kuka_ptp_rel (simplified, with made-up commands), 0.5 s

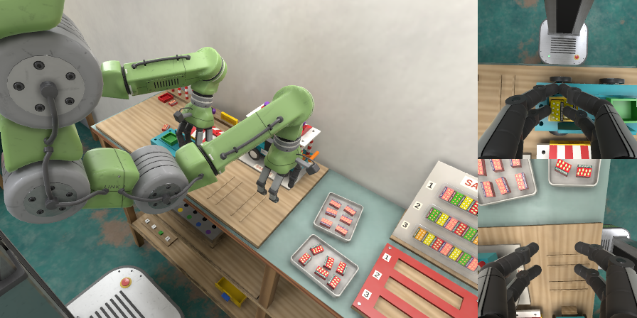R joints 18 -17 66 60 126 140 -72, 463 -322 123, 0 0 -100, -100 -1 0, 50, tips 19 -33 147, 18 33 147, -18 33 147, -18 -33 147. L joints -30 1 70 22 66 -141 -2, 413 -45 109, -34 -1 -94, -2 100 0, 0, tips 18 8 146, 18 -5 146, -18 -16 147, -18 16 146. Torso joints 788. Base. Camera -24 -585 732, 56 46 -69, 66 -75 4

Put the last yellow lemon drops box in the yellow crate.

R: PTP_REL {A1 -0.01, A2 0.09, A3 -0.05, A4 -0.06, A5 0.01, A6 -0.02, A7 0.02}
R: GRIP(50.1)
L: PTP_REL {A1 -0.19, A2 0.57, A3 -0.48, A4 -0.20, A5 -0.13, A6 0.25, A7 -0.01}
L: SET_thumb({thumb_x 0.0, thumb_y 2.0, thumb_z 0.3})
L: SET_index({index_x 0.0, index_y -2.4, index_z 0.5})
L: SET_middle({middle_x 0.0, middle_y -2.0, middle_z 0.2})
L: SET_ring({ring_x 0.0, ring_y 1.7, ring_z -0.1})
